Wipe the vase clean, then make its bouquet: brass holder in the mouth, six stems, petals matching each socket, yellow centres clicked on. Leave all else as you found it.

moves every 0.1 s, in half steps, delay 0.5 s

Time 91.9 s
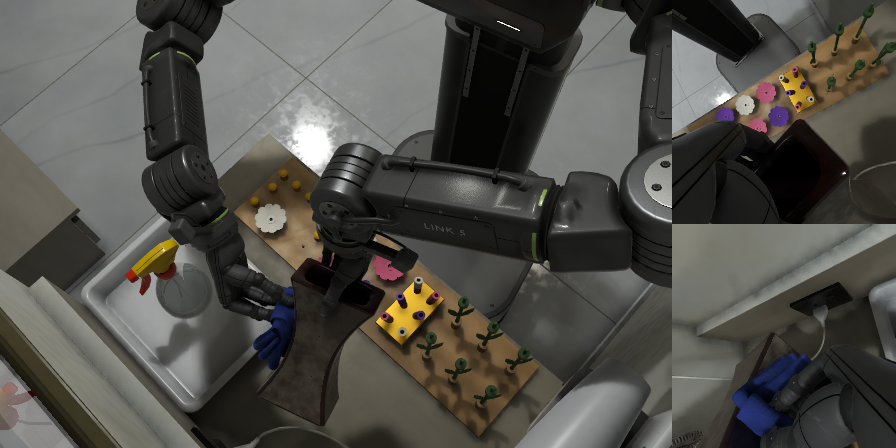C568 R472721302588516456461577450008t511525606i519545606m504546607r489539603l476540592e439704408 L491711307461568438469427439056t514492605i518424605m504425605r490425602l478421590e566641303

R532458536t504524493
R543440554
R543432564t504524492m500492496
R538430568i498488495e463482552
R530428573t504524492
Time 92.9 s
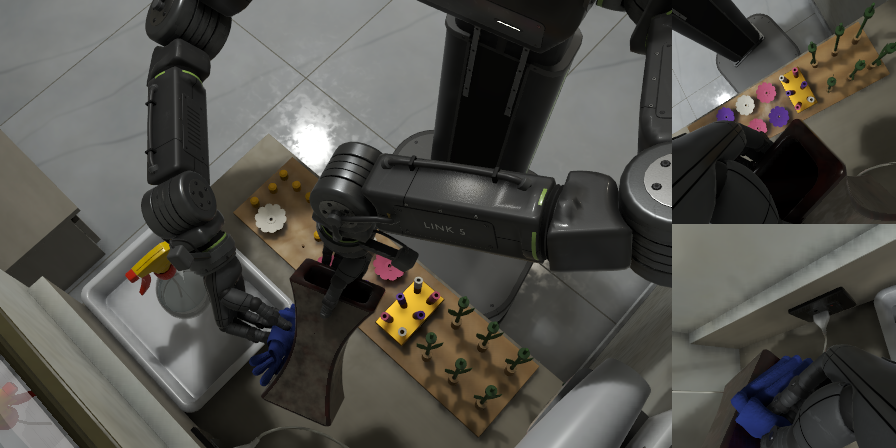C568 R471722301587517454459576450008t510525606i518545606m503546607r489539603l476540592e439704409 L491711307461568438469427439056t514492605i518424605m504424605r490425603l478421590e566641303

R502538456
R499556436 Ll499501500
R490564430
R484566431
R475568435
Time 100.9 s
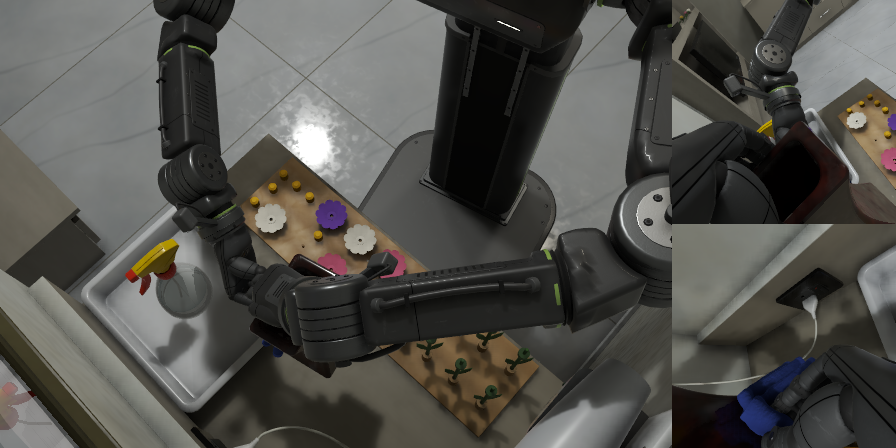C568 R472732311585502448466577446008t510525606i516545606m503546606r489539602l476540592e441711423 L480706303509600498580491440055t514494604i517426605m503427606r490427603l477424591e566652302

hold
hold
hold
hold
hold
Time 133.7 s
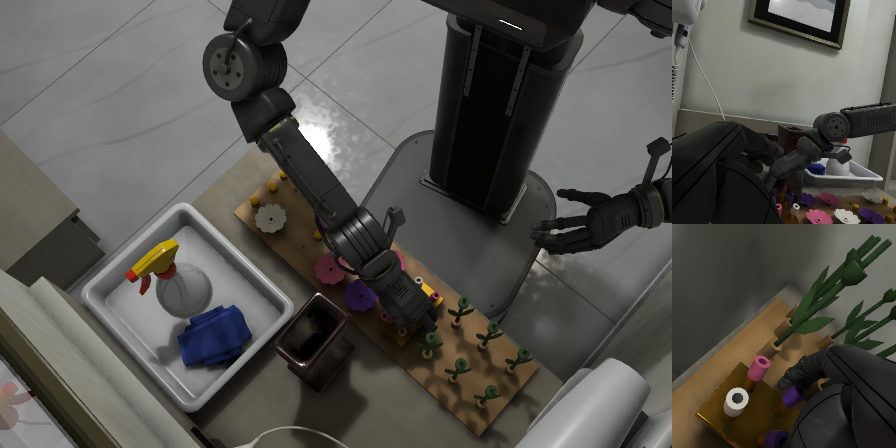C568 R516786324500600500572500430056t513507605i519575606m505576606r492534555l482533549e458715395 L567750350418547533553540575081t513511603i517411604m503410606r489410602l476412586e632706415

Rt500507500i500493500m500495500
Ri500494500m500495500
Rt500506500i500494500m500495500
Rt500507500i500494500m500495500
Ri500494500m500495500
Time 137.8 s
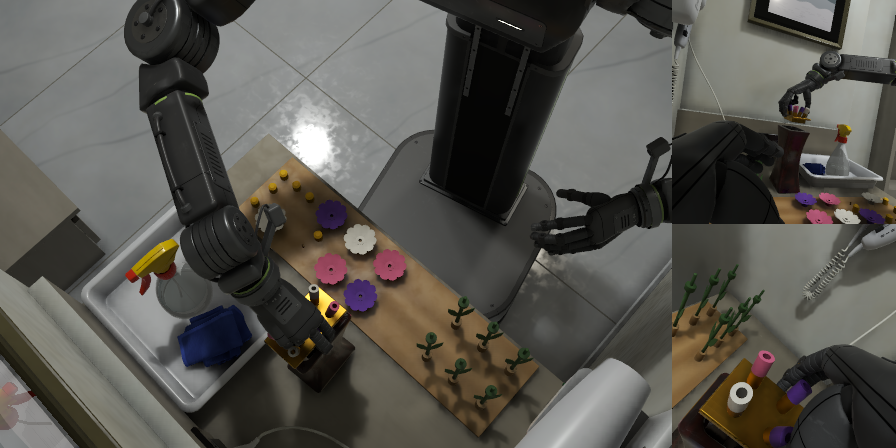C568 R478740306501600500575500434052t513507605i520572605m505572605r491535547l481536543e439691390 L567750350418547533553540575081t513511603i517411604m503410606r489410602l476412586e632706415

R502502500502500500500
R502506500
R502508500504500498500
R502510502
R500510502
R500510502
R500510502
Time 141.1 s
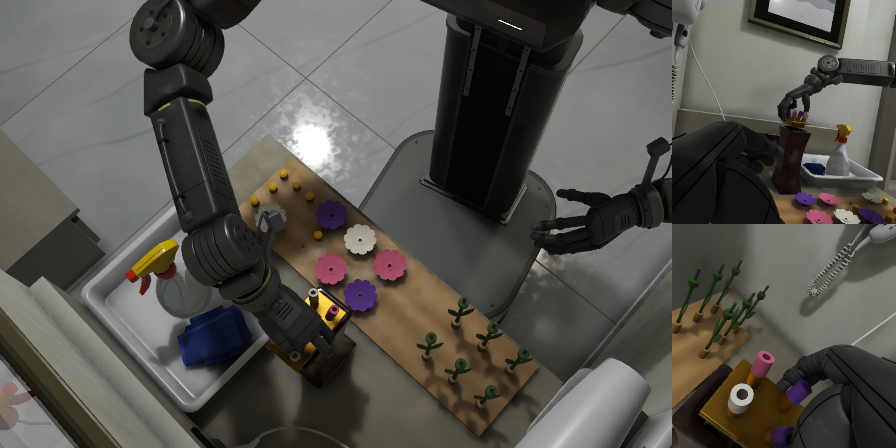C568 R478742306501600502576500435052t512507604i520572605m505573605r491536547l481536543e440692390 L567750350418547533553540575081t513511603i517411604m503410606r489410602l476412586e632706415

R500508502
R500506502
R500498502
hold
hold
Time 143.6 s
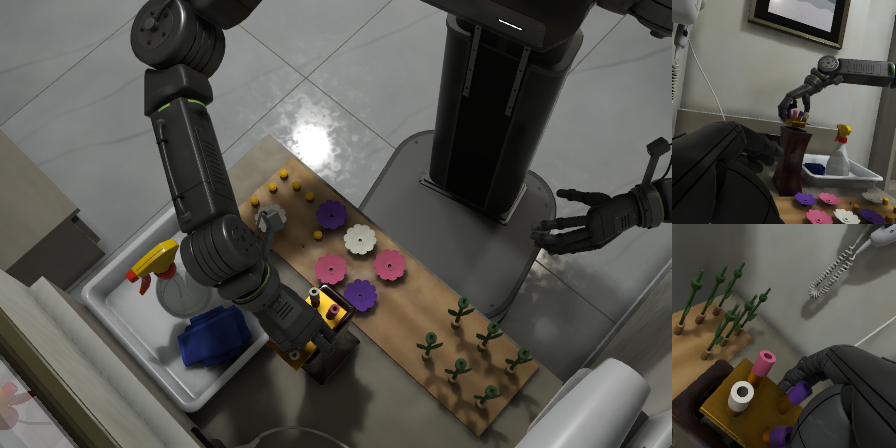C568 R478742306502600502577500436052t513507604i519572605m505572605r491536547l481536543e440692390 L567750350418547533553540575081t513511603i517411604m503410606r489410602l476412586e632706415

R509522514
R504524508t500529494i500485498
hold
hold
hold
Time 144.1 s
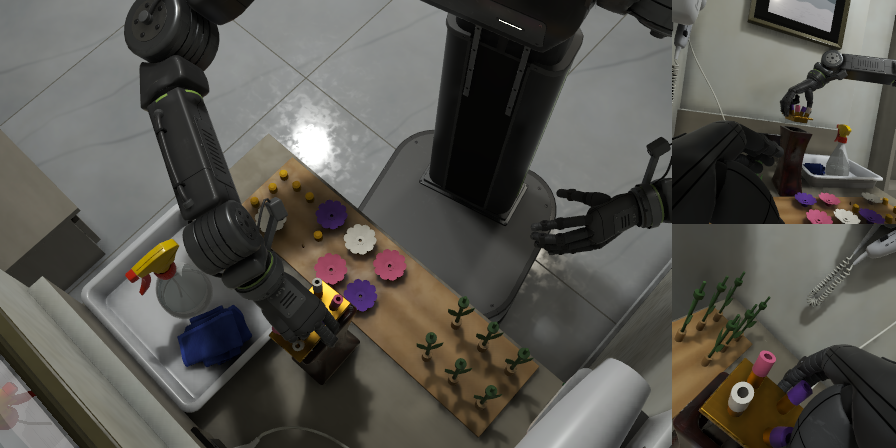C568 R480738309502600500577499436052t513507604i519572605m505572605r491536547l481536543e438691392 L567750350418547533553540575081t513511603i517411604m503410606r489410602l476412586e632706415

hold
R500498502
R502502502
R504506502500500502500
R504508502t503529495
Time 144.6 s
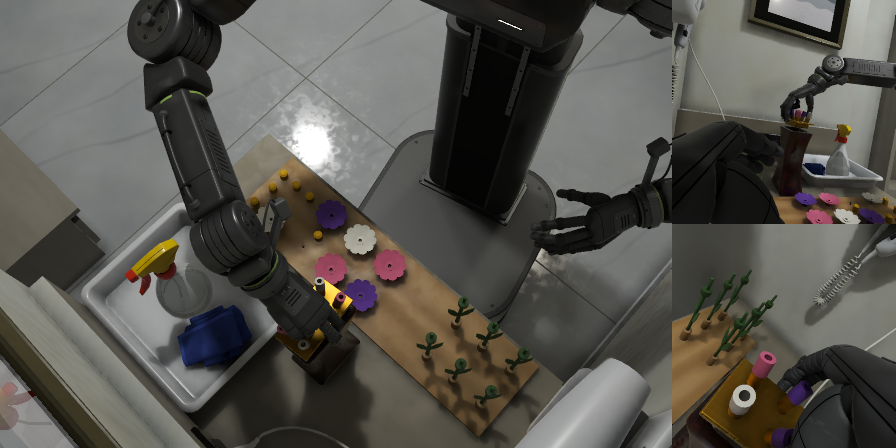C568 R481741309502600500577499436052t511507604i520572605m505572605r491536547l481536543e439693393 L567750350418547533553540575081t513511603i517411604m503410606r489410602l476412586e632706415

R504510502
R504510502
R502510502
R502510502
R500512502
Rt504530494
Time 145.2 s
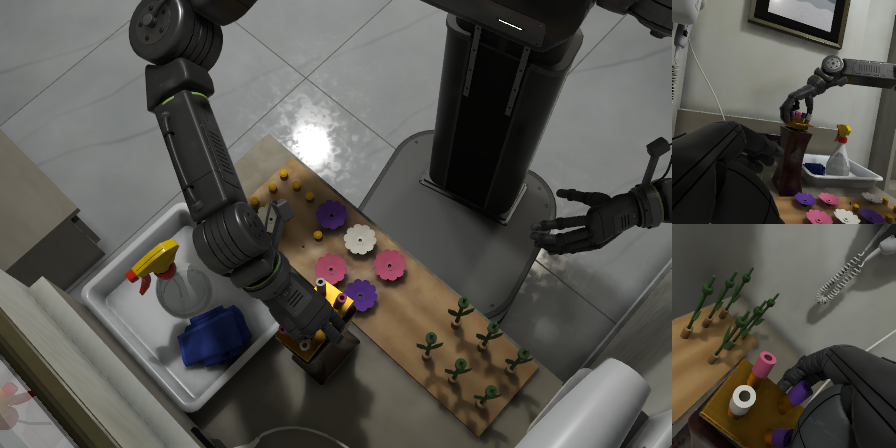C568 R481743309501600500577499436052t511507604i520572605m505572605r491536547l481536543e439693393 L567750350418547533553540575081t513511603i517411604m503410606r489410602l476412586e632706415

hold
hold
hold
hold
hold
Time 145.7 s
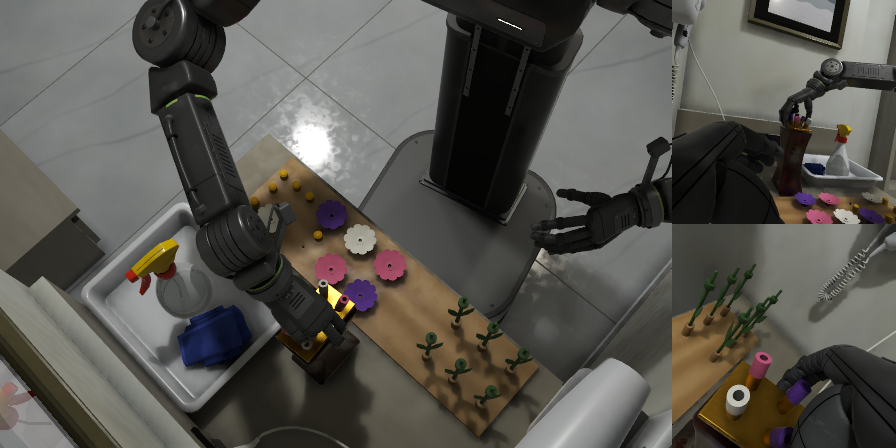C568 R481745309501600500577499436052t512507604i520571605m505572605r491536547l481536543e440695393 L567750350418547533553540575081t513511603i517411604m503410606r489410602l476412586e632706415

R500498502t502518498i499491500m500492499
Rt500503500i500498500m500499500
Rt500499500i500501500m500501500
Rt500499500i500501500m500501500
Rt500499500i500502500m500502500
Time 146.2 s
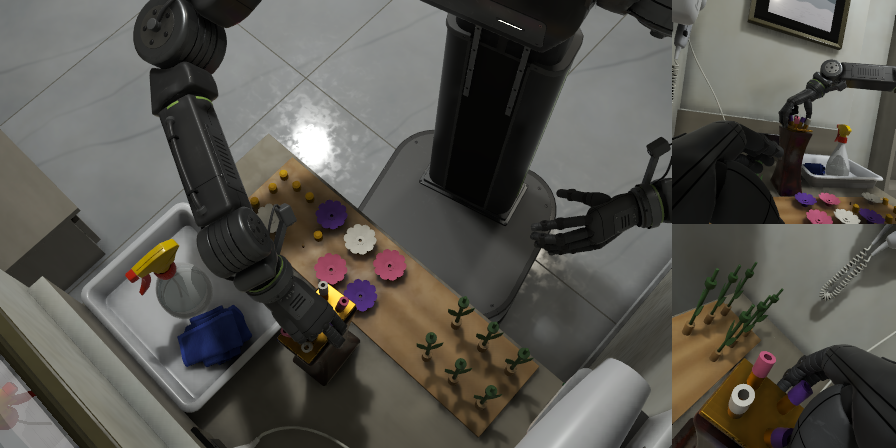C568 R481746309501600500577499436052t512507604i520572605m505572605r491536547l481536543e440695392 L567750350418547533553540575081t513511603i517411604m503410606r489410602l476412586e632706415

Rt500498500i500503500m500503500
R500500502t500493500i500507500m500507500r500499502l500499502
Rt501490500i500509500m500510500r500498503l500499503
Rt501493500i500506500m500506500r501497504l500499503
Rr500499505l501498504
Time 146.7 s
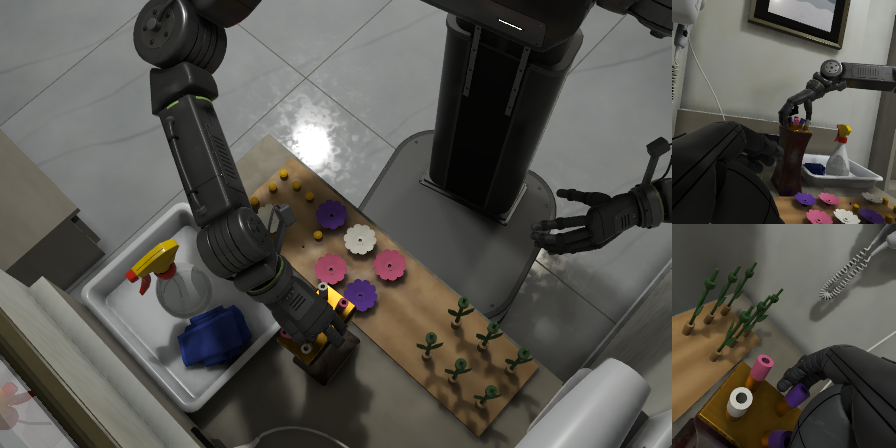C568 R481746309501600500577499436056t512504604i520574605m505574605r491536547l481536543e440695392 L567750350418547533553540575081t513511603i517411604m503410606r489410602l476412586e632706415

Rl501499503
Rt500501500r500501503l500500502
R500490502r500500502l500500501
R500472502l500500501
R500448502500502500500
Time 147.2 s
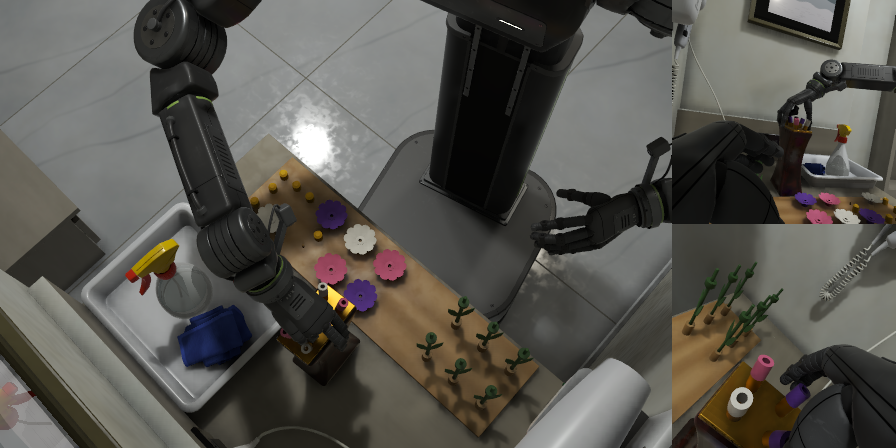C568 R481746309501600500577499436075t513495604i520583605m505583605r492533551l481534546e440695392 L567750350418547533553540575081t513511603i517411604m503410606r489410602l476412586e632706415

R502432502l500500501
R510424501500504500500
R526424501500510500500e487466491
R552434499500518500500l501500501
R584450498500528500500
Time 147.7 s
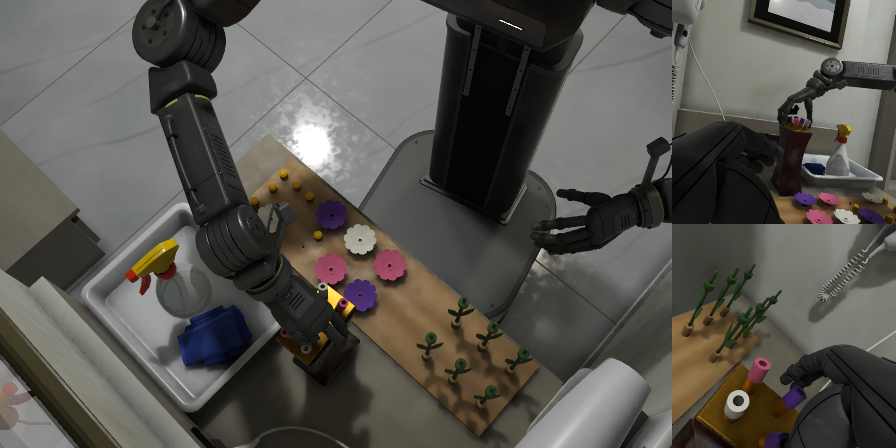C568 R481742309501600500577499436074t513496604i520583605m505583605r492534555l482533549e439694392 L567750350418547533553540575081t513511603i517411604m503410606r489410602l476412586e632706415

R610470496500536500500
R624494495500544500500
R624518493500546500500
R620540494498548500500
R612558496498544500500
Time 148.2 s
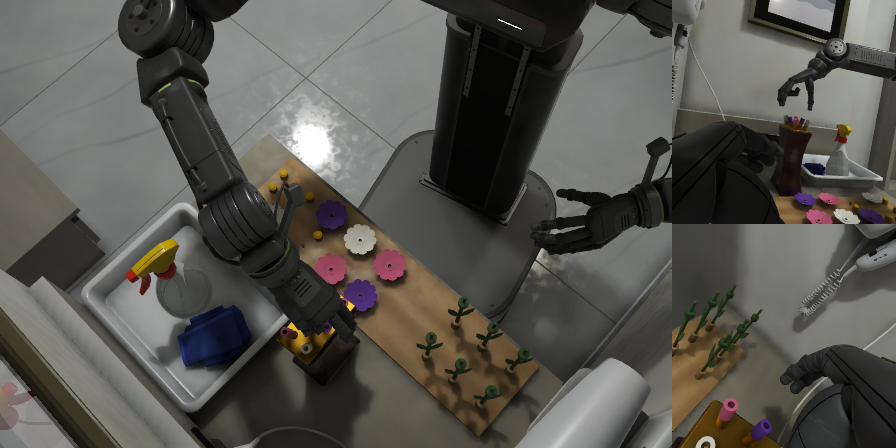C568 R488729309501600500571500430074t513496604i520583605m505583605r492534555l482533550e438688390 L567750350418547533553540575081t513511603i517411604m503410606r489410602l476412586e632706415

R596574497498540500500
R574580500498532500500
R546574502500522500500
R522558503
R506536504
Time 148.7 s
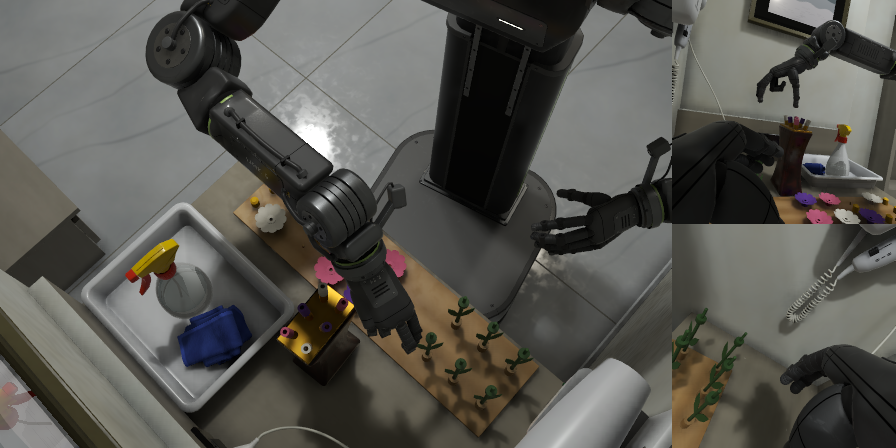C568 R510732307500600501549501413074t513496604i520583605m505583605r492534555l482533550e446692383 L567750350418547533553540575081t513511603i517411604m503410606r489410602l476412586e632706415

hold
hold
hold
hold
R500502502t500502500i500498500m500499500
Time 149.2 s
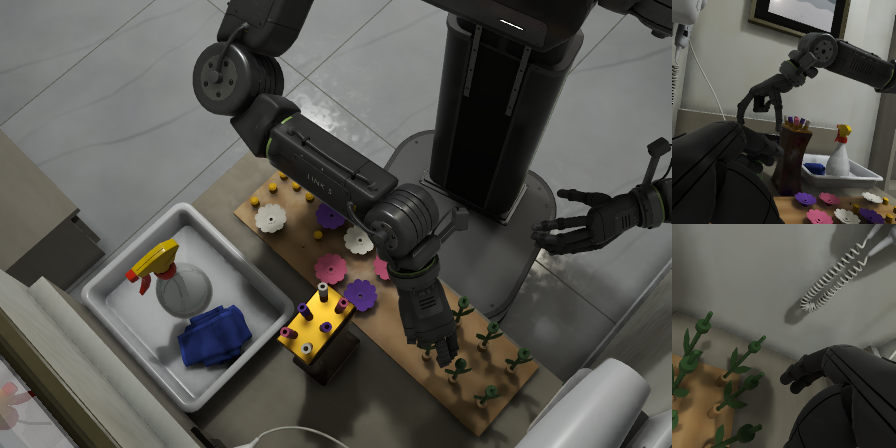C568 R522746306500600501533501406074t513496604i520583605m505583605r492534555l482533550e459702380 L567750350418547533553540575081t513511603i517411604m503410606r489410602l476412586e632706415

R500506502t500508500i500492500m500493500
R500512502t500512500i500488500m500488500
R498514502t500512500i500488500m500488500
R498514502t500512500i500488500m500488500
R498514502t500512500i500488500m500488500
R500514502t500502500i500499500m500499500
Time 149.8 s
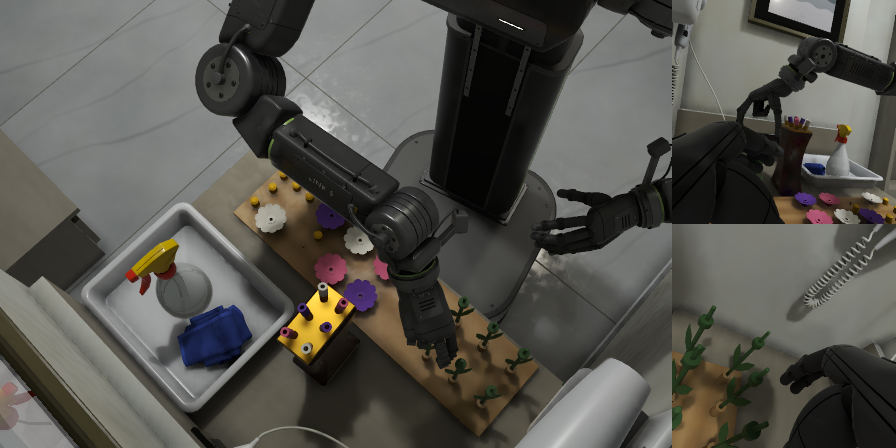C568 R522747306500600501533501406071t513497604i520581605m505582605r492534555l482533550e459703380 L567750350418547533553540575081t513511603i517411604m503410606r489410602l476412586e632706415

R500516502t500506499i500497500m500497499r500500499l500500499
R500516502t500502500i500497500m500496500r500500501l500499500
R500516502t500503500r500500501
R500516502i500499500m500499500
R500516502t500507499i500497499m500498499r500500499l500500499
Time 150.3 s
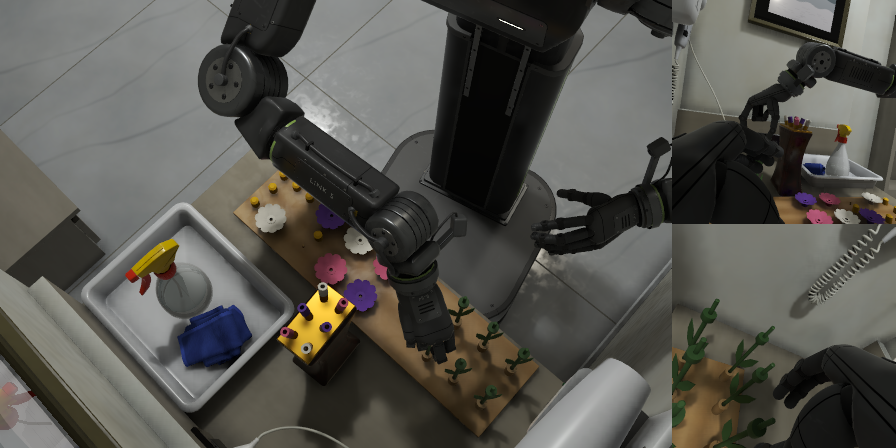C568 R522751306500600501533501406034t513516605i520562605m505563606r492534555l482533550e460704381 L567750350418547533553540575081t513511603i517411604m503410606r489410602l476412586e632706415

R498516502t500501500i500499500m500499500l500501500e500502502
R498514502t500504499i500497499m500496499l500501499
R498512502t500498500i500501500m500500501r500500501l500500501
R500510502r500500501
R500510504498500500500
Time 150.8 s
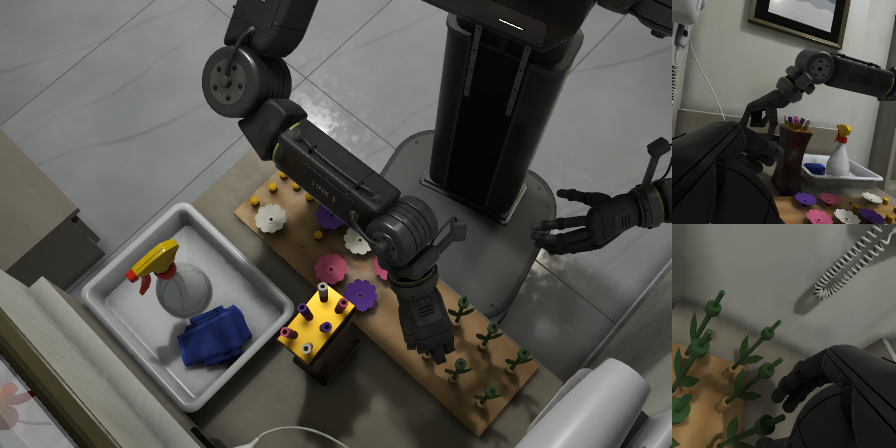C568 R522754306500600501533501406029t513518604i520560605m505561605r492533556l482532550e461705381 L567750350418547533553540575081t513511603i517411604m503410606r489410602l476412586e632706415

R500510504
Rm500500499
hold
hold
hold
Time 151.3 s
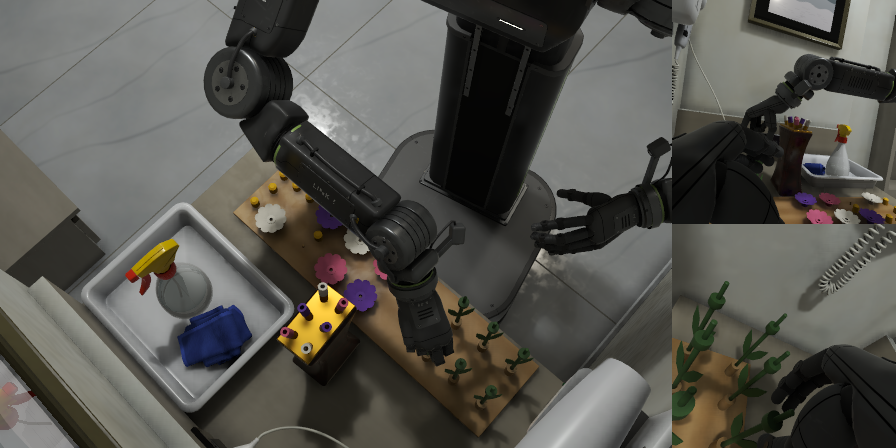C568 R522757306500600501533501406026t513520604i520559605m505559606r492533556l482533551e461706381 L567750350418547533553540575081t513511603i517411604m503410606r489410602l476412586e632706415

Rt499503501i499498500m499498500
Rt500508499i499495499m499495498
Rt501509499
Rt501510498i500495499m499495498
Rt501508498i500495499m499495498
Rt501508498i500495498
Rt501509498m500496498
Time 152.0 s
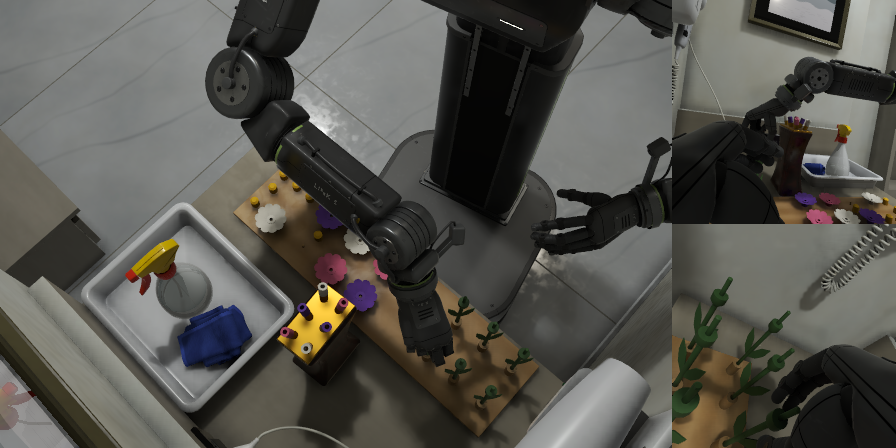C568 R522758306500600500533500406024t513521604i519558605m505558605r492533556l482533551e461707382 L567750350418547533553540575081t513511603i517411604m503410606r489410602l476412586e632706415

Rt500509497i499496499m500496498
Rt500510497
Ri499495499
hold
hold
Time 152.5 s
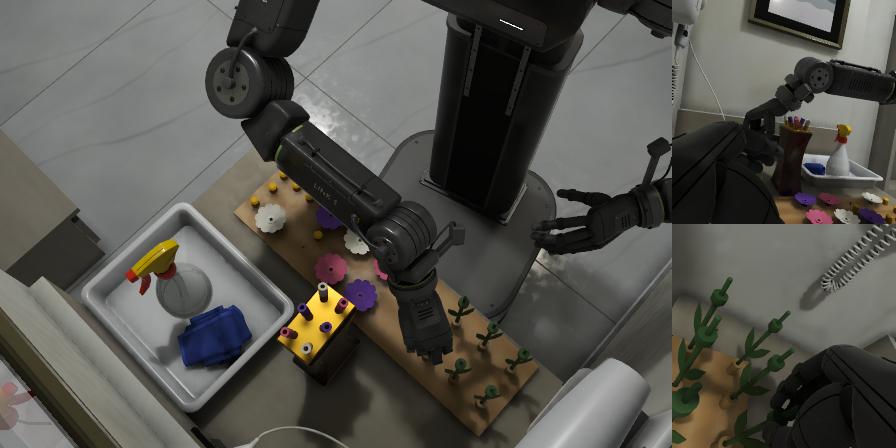C568 R522758306500600500533500406009t514530603i519552603m503552602r492533556l482533551e461707382 L567750350418547533553540575081t513511603i517411604m503410606r489410602l476412586e632706415

R498478502
R498454502
R490426501500502498500
R478408499502502496500
R462394498504504494500e456452492
